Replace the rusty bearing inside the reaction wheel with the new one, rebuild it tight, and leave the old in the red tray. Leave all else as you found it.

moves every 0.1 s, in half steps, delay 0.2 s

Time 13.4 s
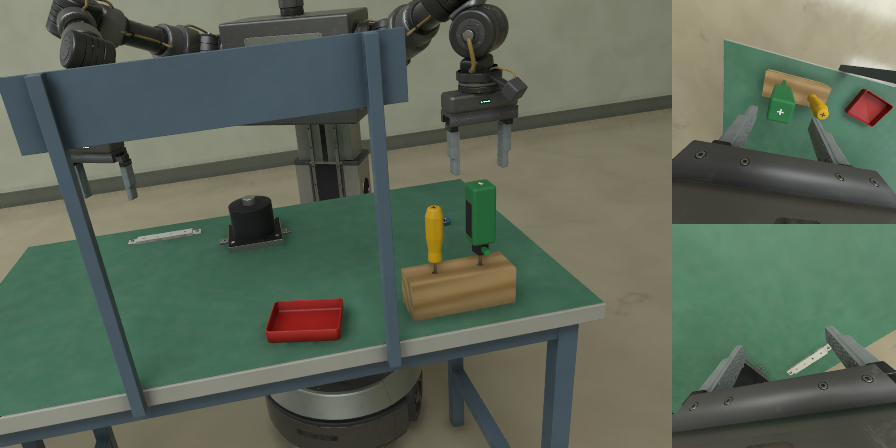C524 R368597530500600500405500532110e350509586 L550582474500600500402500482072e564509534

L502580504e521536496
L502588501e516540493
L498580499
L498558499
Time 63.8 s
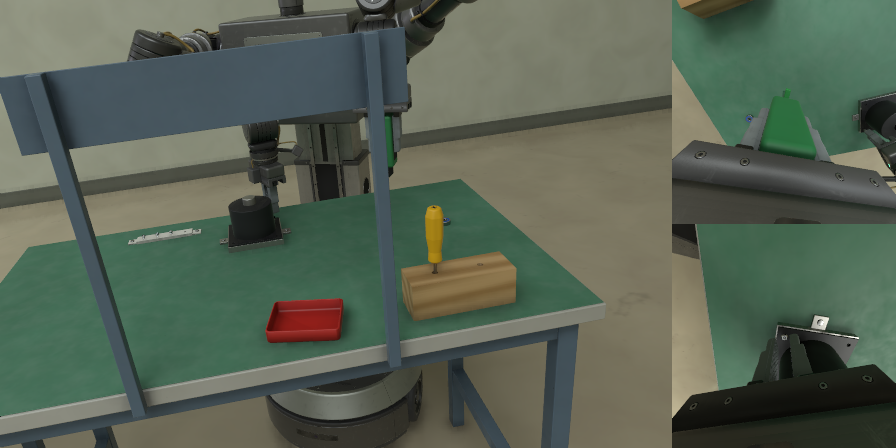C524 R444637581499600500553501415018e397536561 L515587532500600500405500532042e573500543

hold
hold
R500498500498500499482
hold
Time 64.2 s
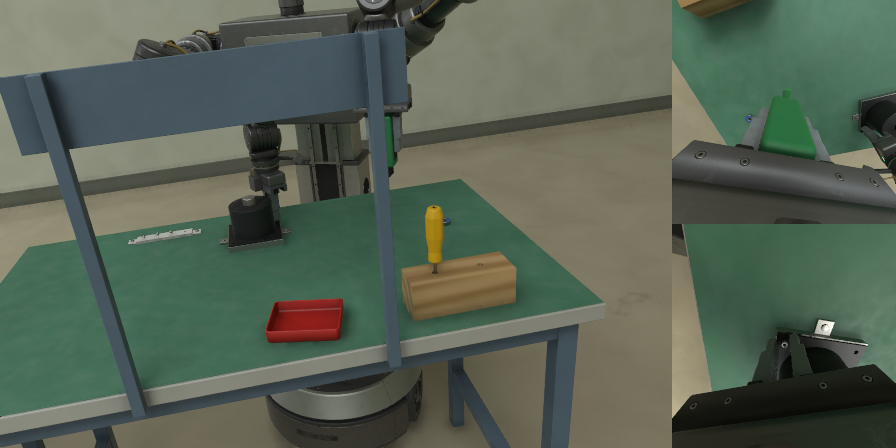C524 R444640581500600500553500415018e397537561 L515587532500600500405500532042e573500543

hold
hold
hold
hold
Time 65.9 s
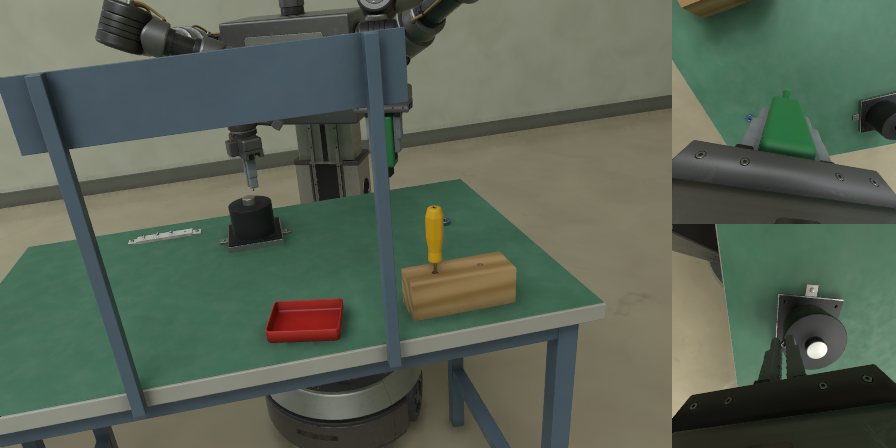C524 R430616577500600500543500410008e374516570 L515587532500600500405500532042e573500543

R398518499499522502500
R398522518499522502500
R402528530500520500500
R408536533500520500500
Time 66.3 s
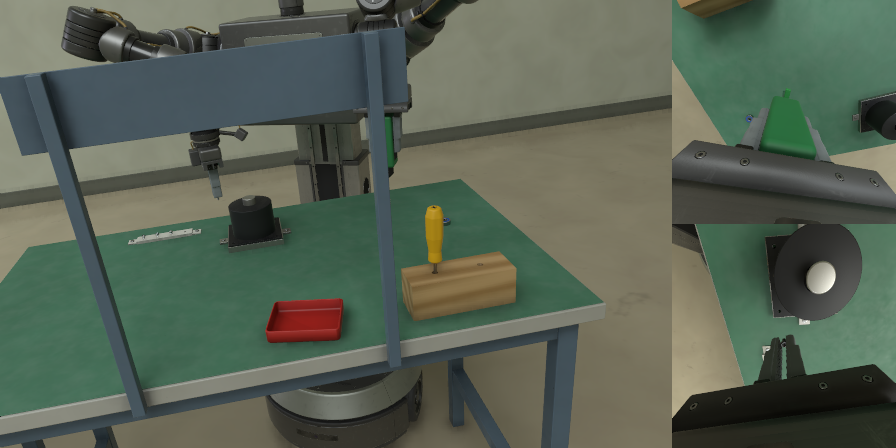C524 R408619575500600500528500404008e353520580 L515587532500600500405500532042e573500543

R417554525500522500500
R435568514500520500500
R462566505499514502500e475554515
R486554501499508502500e494538499
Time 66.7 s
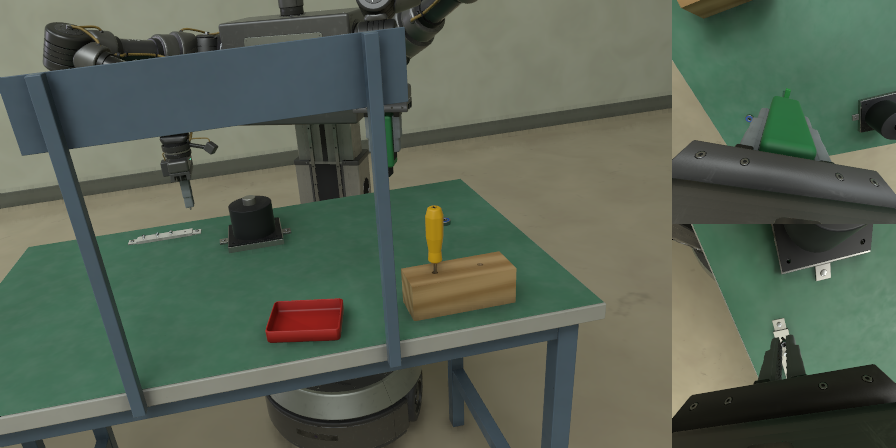C524 R390629581501600500513500401008e336531591 L515587532500600500405500532042e573500543

R500530500e504522493
Re501512498
hold
hold
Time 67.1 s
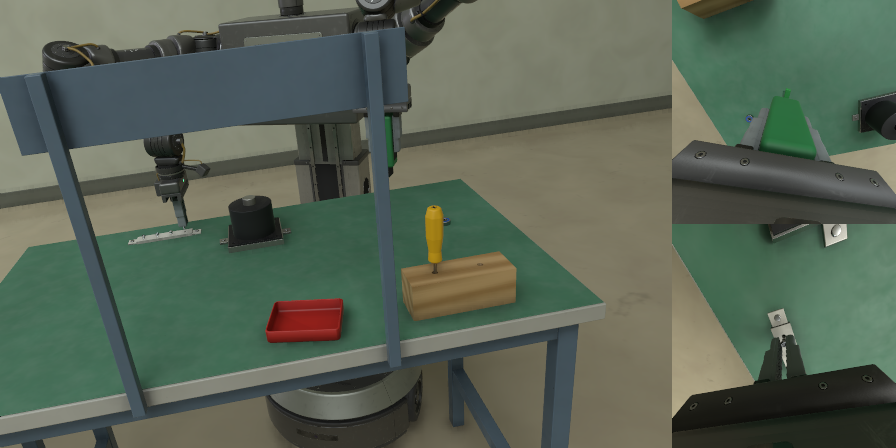C524 R387638581500600500508500400008e336536591 L515587532500600500405500532042e573500543

R497506501
R497510501
R497512501
R500510500
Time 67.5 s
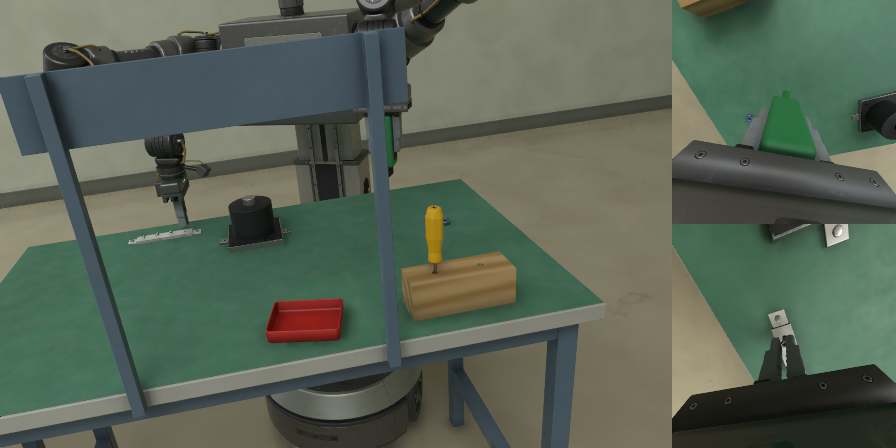C524 R386639581500600500508500400008e335538591 L515587532500600500405500532042e573500543

R500512500
R499514502
hold
hold
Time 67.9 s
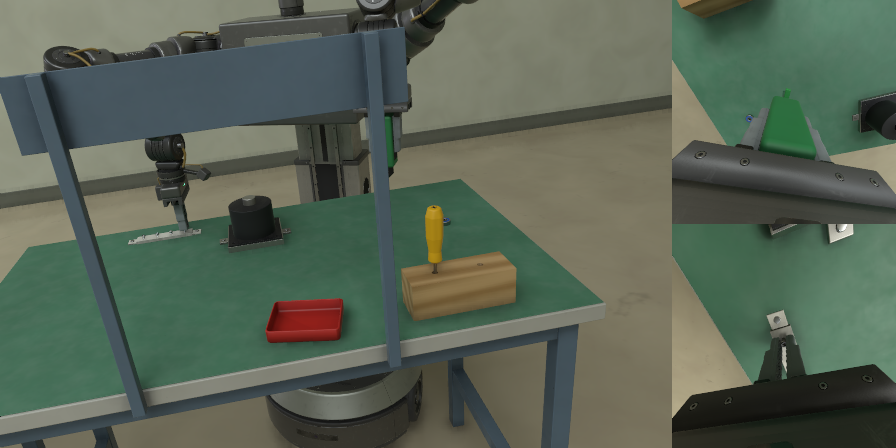C524 R386641581500600500508500400008e335540591 L515587532500600500405500532042e573500543

hold
hold
R500502500
hold
R500504500
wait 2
R500504500500500500510 L500486500
R500500500 L500474500
R499482502 L498478499
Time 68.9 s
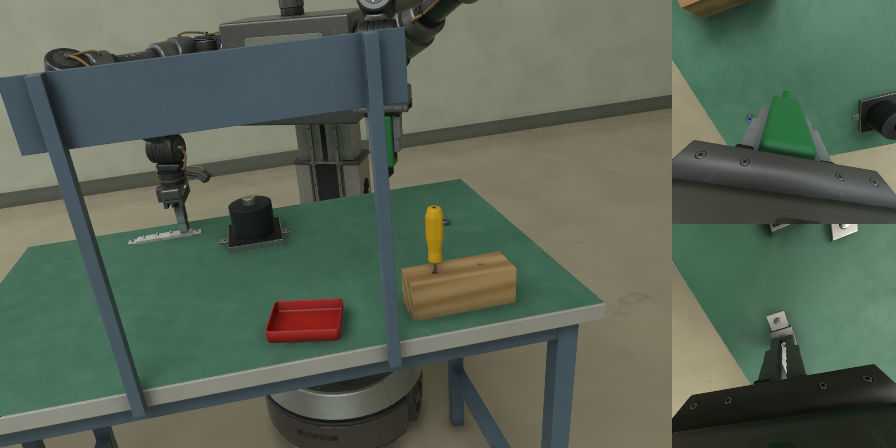C524 R386642581500600499508499400008e335540591 L515587532500600500405500532042e574500544

R499458502
R500448500
R500454500
R500472500
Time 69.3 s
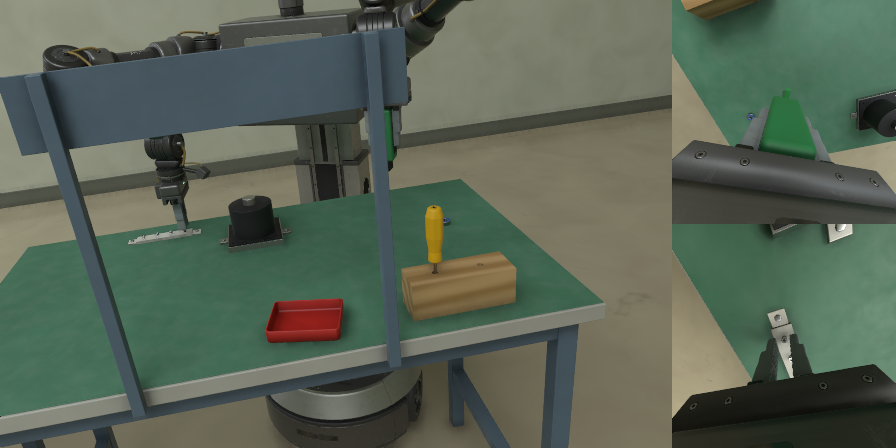C524 R386637581500600499508499400018e335534592 L515584532500600500405500532042e574499545

Re503484499
hold
hold
B499500501
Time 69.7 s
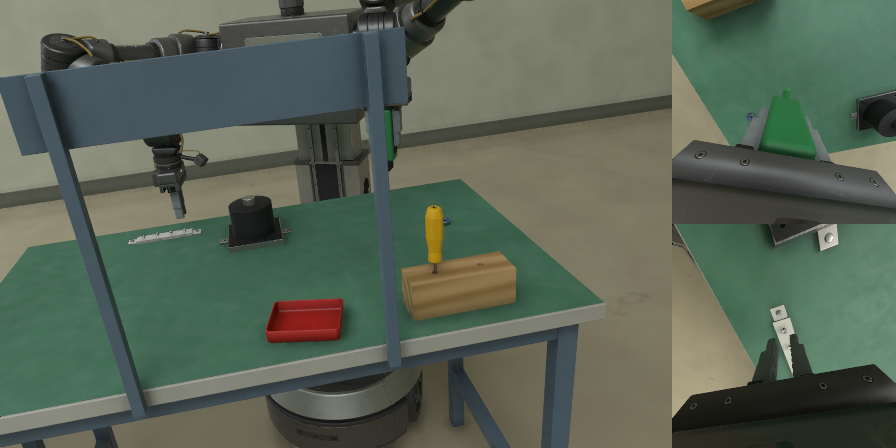C524 R386632581500600499508499400018e335531592 L515584532500600500405500532042e574499544

B492500506
B480500515
R501498506500500500500 B465499525
R506494509 B453499533
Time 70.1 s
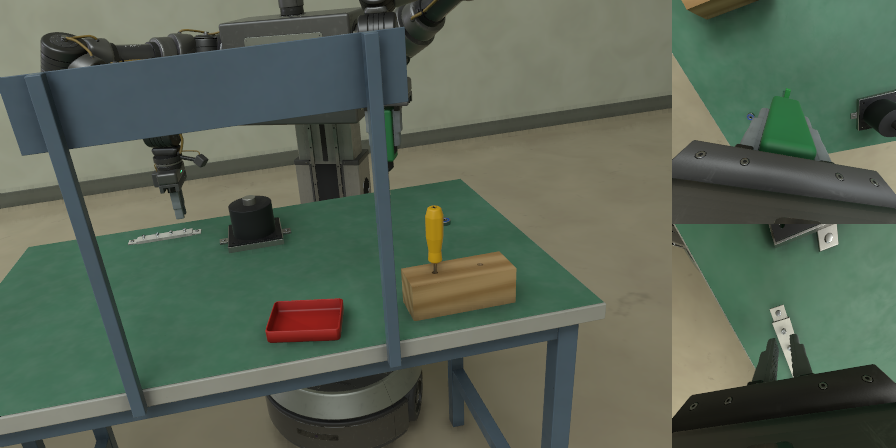C524 R387632581500600500510500400018e337531593 L517584534500600501405500531042e577499550

L507494514 B444498539
B440498543
L500496503 B439498544
B442498541
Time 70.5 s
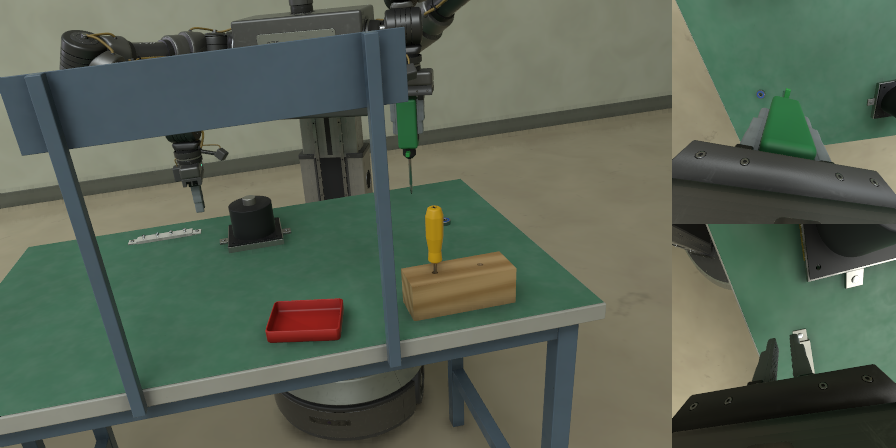C524 R401632593500600500520500402018e351531599 L535584560500600500402500521042e594499584

B450498537
L497498500 B462499528
B474499518
R494504494 B488500508
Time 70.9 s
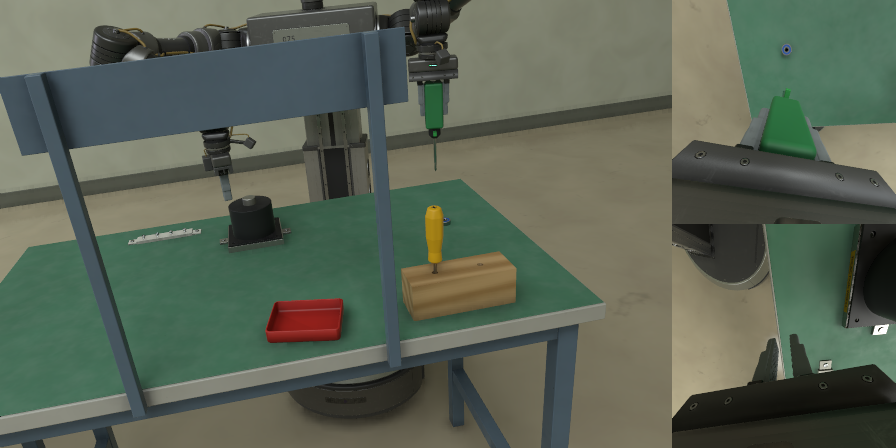C524 R415631608500600499531499405018e363531607 L552583591500600500400500509042e606499618

R494504494 L494500491 B498500509
B502500519
B501500535
R507498502 L507498504 B500500548
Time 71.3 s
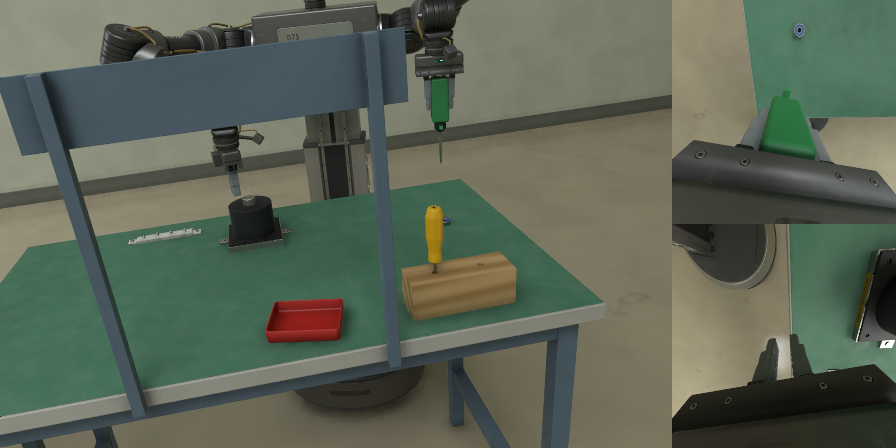C524 R417632610500600500534500406018e366531606 L554584597500600500400500506042e609499625

B500500559
B500500567
R499500498 B500500573
L499498498 B500500575
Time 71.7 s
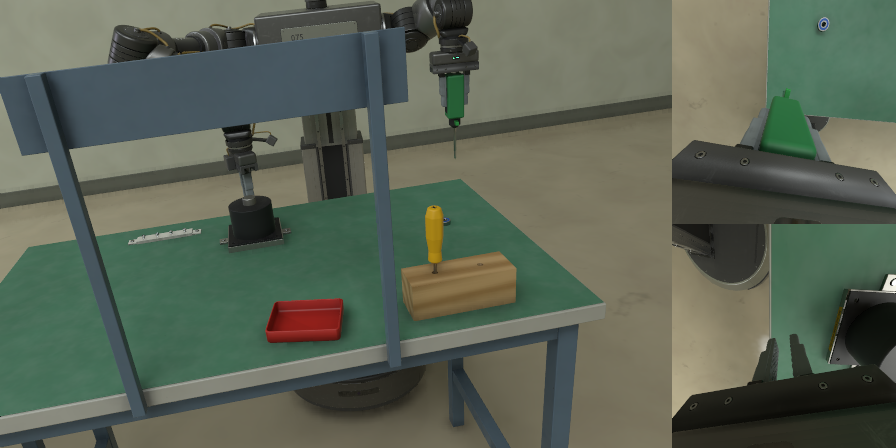C524 R432632601500600500548500412018e383531589 L570584609500600500400500491042e620499647

B500500577
B500500576
B500500571
B500500563
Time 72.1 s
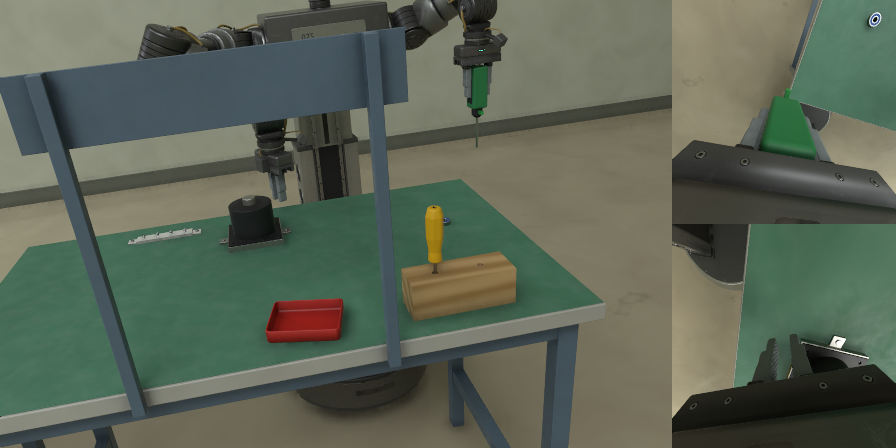C524 R454632592500600500566500425018e410531570 L587584630500600500405500470042e628499679

B500500553
L495496497 B500500541
B500500528
R496500501 B500500513
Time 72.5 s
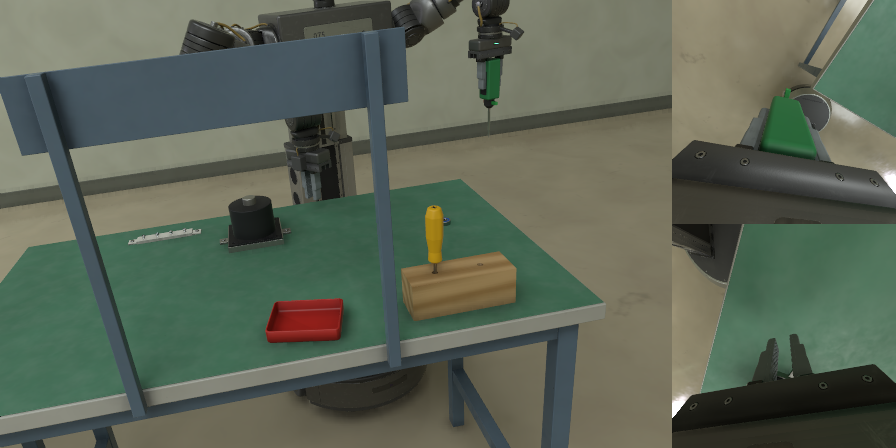C524 R474632589500600500578500437018e432531560 L598584650500600500411500454042e629499703

L497498496
hold
hold
hold
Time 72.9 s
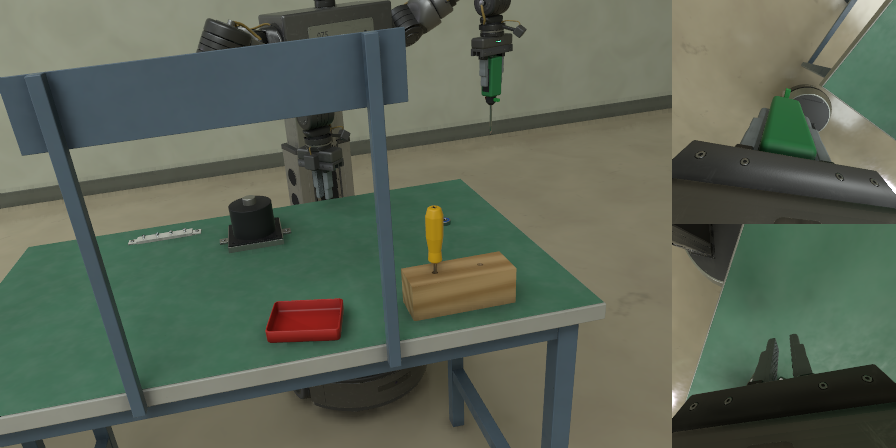C524 R478632589500600500580500440018e435531559 L600584654500600500413500450042e629499706

hold
R482490491500516500530
R460480479500536500500
R435468467500554500500
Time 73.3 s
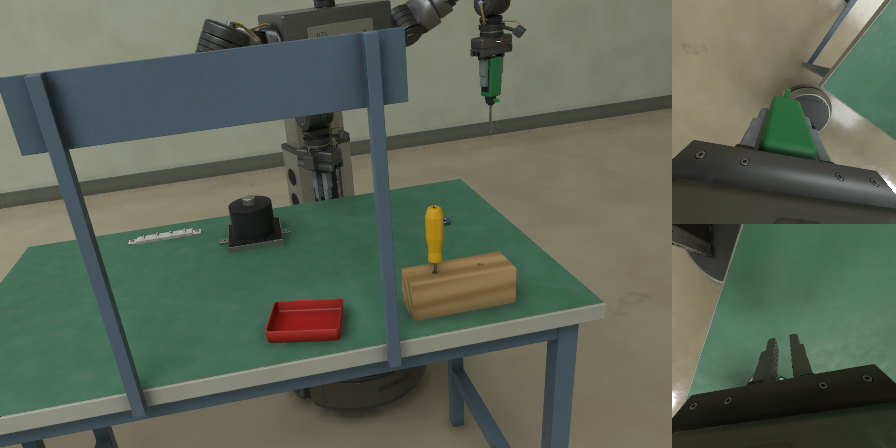C524 R477632589500600500580500439018e433530559 L600584654500600500413500450042e629499706

R420462460500566500500
R413458457500572500500
R414456455500574500500e379474538
R417458456500572500500e386480545
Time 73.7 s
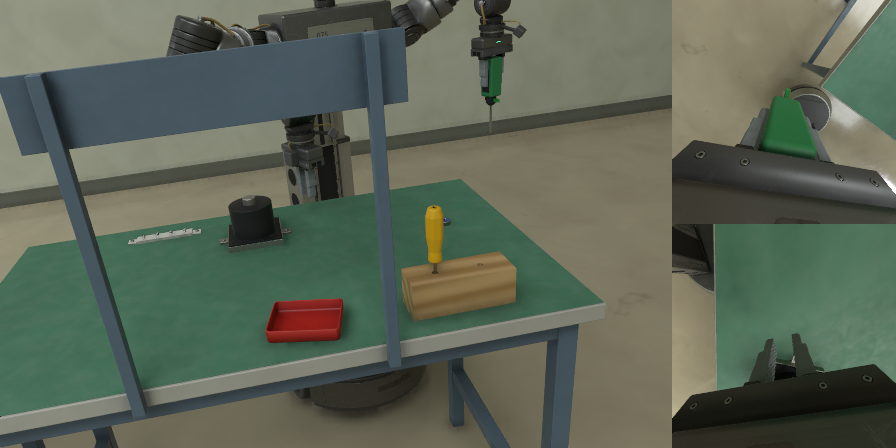C524 R463625582501600500548500412038e410526563 L599584654500600500413500450042e629499706

R414460455500574502500e389490549
R414468455500572502500e403502550
R419474456500568502500
R437492469500552502500
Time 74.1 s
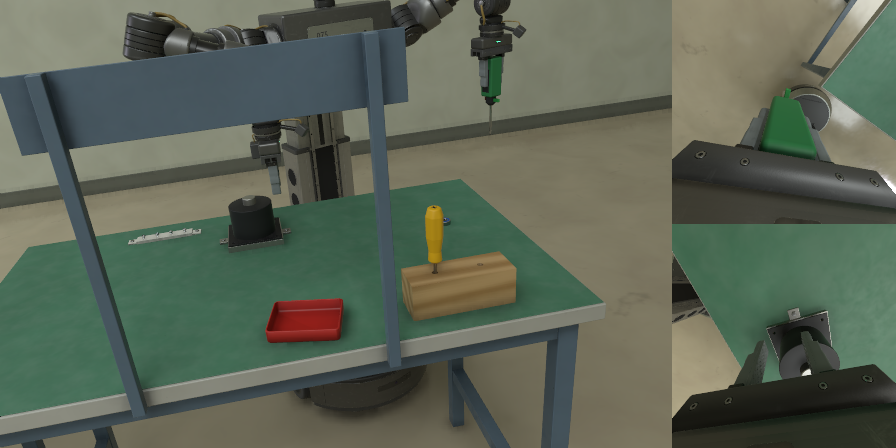C524 R445616572501600500497500400048e387523573 L600584654500600500413500450042e629499706

R460506479498536502500
R482510489498518502500
hold
R500500500500500500500
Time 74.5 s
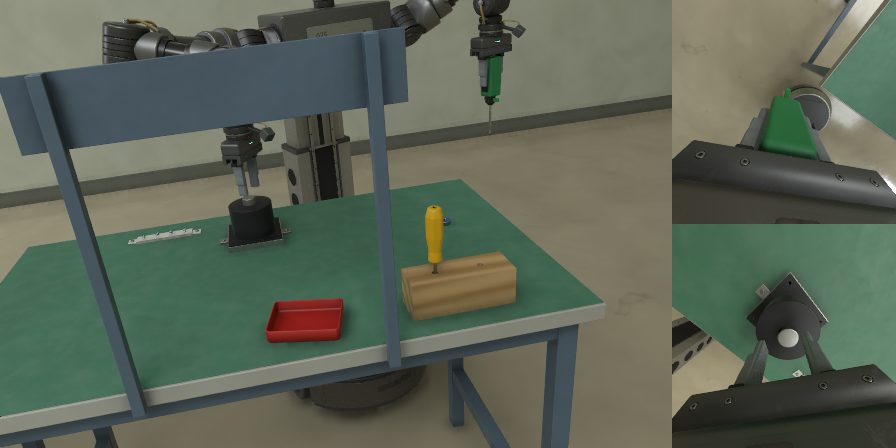C524 R434615566500600500463500407048e378527578 L599584654500600500413500450042e629499706

hold
R498502500
R500514500
R502526500
